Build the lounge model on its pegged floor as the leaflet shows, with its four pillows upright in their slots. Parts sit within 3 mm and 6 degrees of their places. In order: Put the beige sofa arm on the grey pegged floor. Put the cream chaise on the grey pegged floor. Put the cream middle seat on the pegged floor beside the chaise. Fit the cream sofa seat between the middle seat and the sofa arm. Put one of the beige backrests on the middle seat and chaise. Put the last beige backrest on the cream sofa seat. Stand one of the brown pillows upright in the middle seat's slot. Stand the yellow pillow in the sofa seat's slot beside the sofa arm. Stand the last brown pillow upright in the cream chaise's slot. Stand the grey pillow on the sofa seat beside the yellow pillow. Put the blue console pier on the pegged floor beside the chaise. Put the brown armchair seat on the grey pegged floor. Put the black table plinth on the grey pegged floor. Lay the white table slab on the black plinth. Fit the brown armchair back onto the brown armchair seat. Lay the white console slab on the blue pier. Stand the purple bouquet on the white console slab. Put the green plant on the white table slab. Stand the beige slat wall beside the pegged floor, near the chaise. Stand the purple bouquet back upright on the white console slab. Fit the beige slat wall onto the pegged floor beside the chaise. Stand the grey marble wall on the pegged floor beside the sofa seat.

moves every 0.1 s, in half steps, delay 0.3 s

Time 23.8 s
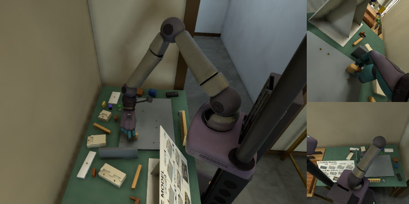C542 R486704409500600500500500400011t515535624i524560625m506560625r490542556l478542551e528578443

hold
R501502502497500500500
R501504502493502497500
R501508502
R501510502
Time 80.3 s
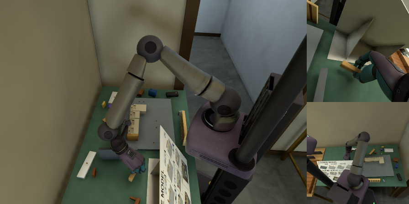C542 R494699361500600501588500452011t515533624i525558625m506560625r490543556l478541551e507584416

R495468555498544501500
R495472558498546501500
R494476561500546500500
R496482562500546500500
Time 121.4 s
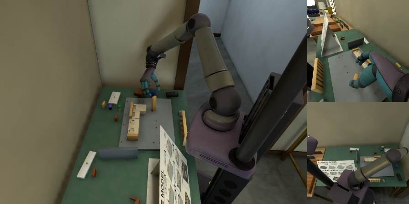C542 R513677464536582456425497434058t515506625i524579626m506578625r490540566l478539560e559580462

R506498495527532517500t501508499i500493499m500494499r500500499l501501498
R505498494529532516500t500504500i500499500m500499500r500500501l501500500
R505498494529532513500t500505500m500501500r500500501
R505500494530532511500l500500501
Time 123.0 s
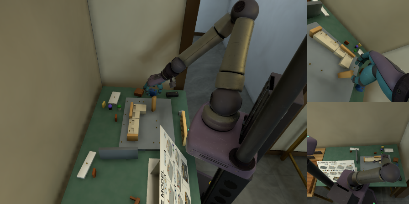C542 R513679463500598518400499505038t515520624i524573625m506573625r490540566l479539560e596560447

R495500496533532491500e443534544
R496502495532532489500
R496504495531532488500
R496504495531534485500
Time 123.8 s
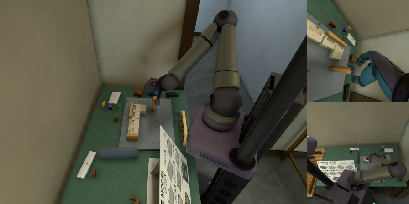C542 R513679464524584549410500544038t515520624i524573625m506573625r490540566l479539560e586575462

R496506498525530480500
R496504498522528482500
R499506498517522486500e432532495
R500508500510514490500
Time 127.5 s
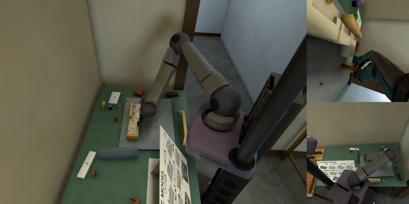C542 R513701464556561555430500571014t515532625i524560626m506560626r490540566l479539560e541603465

Rt503524491i498489496m499490495r500500497l501500497
Ri498488496m499489495r500500497
Rr500500497l501501497
Rr500500497
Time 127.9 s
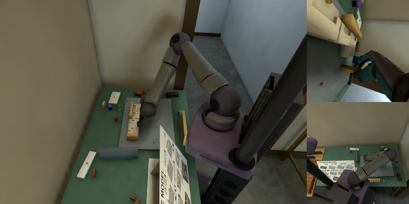C542 R513701464556561555430500571011t515534624i524559625m507560625r490540564l479539558e541603465

Rr500500497l500500498
Rr500501497l500500498
Re480480482
Rr500501498l500501498e460456462
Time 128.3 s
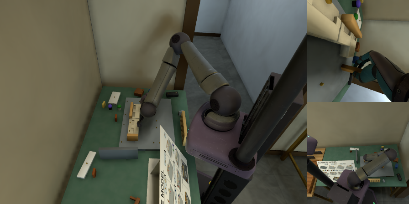C542 R513701464556561555430500571011t515534624i524559625m506560625r490540561l479540555e541603465

Re446440445
Re440440434
Rr500501499l500501499e441442429
Re443446425
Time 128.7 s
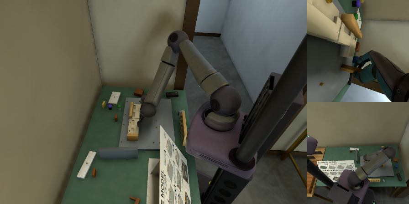C542 R513701464556561556429500571011t515534624i524559625m506560625r490541558l479540552e538600463

Re445454424
R502484499i497488495r499501499e460450428
R502464499e487444445
R500450497495496506500
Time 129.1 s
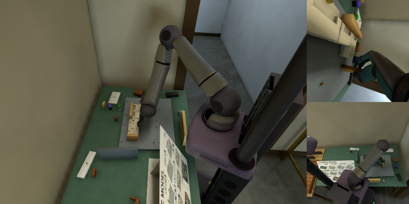C542 R513701464556561556429500571011t515534624i524559625m506560625r490542557l478542551e528589451

R500446497488492514500
R497448492480486520500
R493450487475482523500
R488456479470482524500
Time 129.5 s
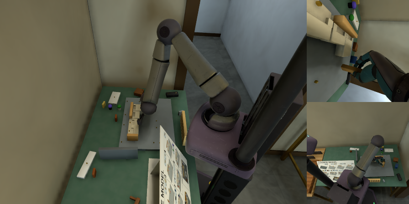C542 R512696464554563555429500570011t515534624i523559625m506559625r490542556l478542551e525579440

R483462473469480525500
R478472469468480523500
R477480468468480523500
R474486467466480522500e568472505
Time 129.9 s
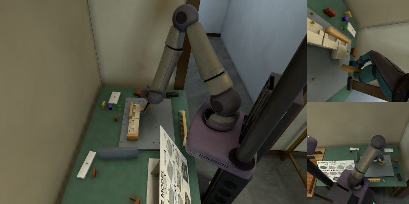C542 R510688461539578549422500562011t515534624i523559625m506559625r490542556l478542551e538565439

R473492465466480522500
R473496465464480521500
R473500465462480520500
R473502465464480519500
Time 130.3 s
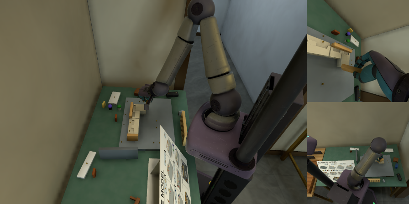C542 R505685455522591536415500552011t515534624i523559625m506559625r490542556l478542551e551557438

R471504467463482517500
R472506468463482517500
R472508468462480515500
R472508468462480515500
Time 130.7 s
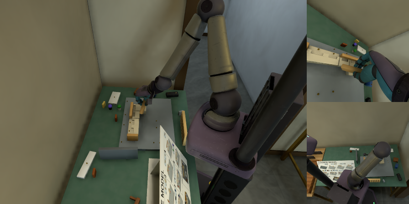C542 R499686448508598516409500541011t515534624i523559625m506559625r490542556l478542551e561556441

R469508468461480514500
R469510468459482512500
R469510468461482511500
R471512469460480509500
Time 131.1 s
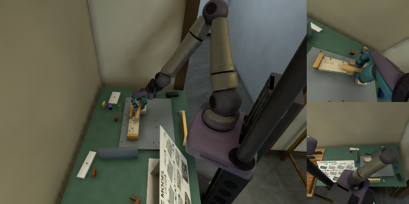C542 R493687441498600494404500530011t515534624i523559625m506559625r490542556l478542551e569562451

R469514468460480509500
R471518469460480506500
R471522469460482506500
R474526474464482504500
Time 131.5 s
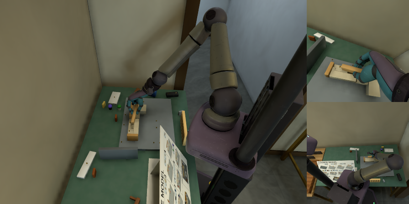C542 R487689434495595469402501518011t515534624i523559625m506559625r490542556l478542551e574573460

R482530481468484503500
R489528488475488503500e481554521
R495524494483492500500e483542514
R499516496490496500500e491526509
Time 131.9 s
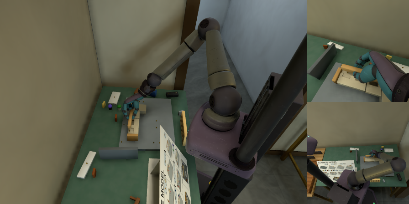C542 R482693429497585447400500506011t515534624i523559625m506559625r490542556l478542551e572586468

Re496514505
R502502499
hold
hold
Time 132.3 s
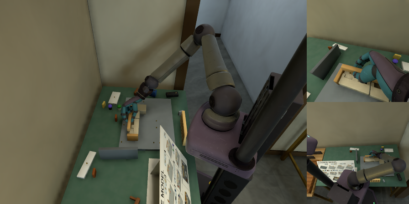C542 R481697427500579438400500501011t515534624i523559625m506559625r490542556l478542551e569595471

R502500499
R500502497502500503500
R499504498
R500508500
R502510499
R502512499
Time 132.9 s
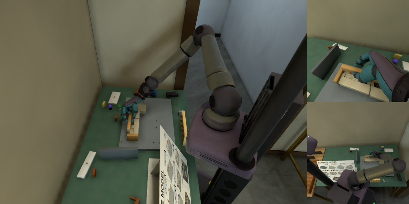C542 R481697427499579439400500501011t515534624i523559625m506559625r490542556l478542551e570596472

R502510499
R502510499
R502510499
R500512497
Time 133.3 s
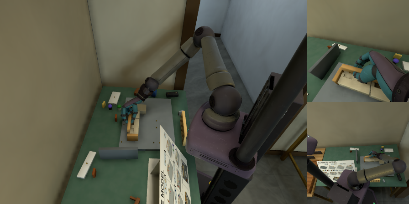C542 R481699427498579439400499501011t515534624i523559625m506559625r490542556l478542551e570598473

R502512499
R502512499
R502510499
R502510499
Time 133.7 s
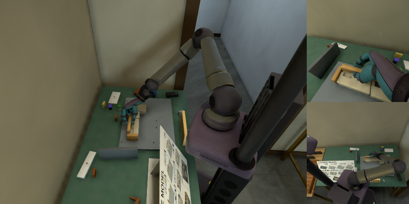C542 R481701427498579439400499501011t515534624i523559625m506559625r490542556l478542551e570600473

R502510499
R502512499
R502510499
R502498499
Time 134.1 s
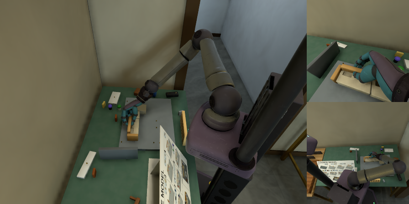C542 R481704427498579439400499501011t515534624i523559625m506559625r490542556l478542551e569602474

hold
hold
hold
hold
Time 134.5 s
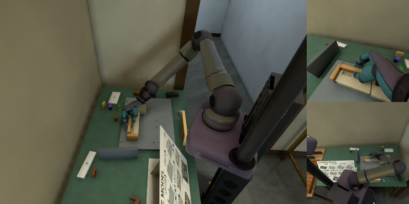C542 R481705427498580440400499501011t515534624i523559625m506559625r490542556l478542551e569602474

hold
Rt502519493i499490496m500492496r500501500
Rt501507498i500496499m500497499
Rt500499500i500501500m500501500r500499500
Rt500497500i499503500m500503500r500499500
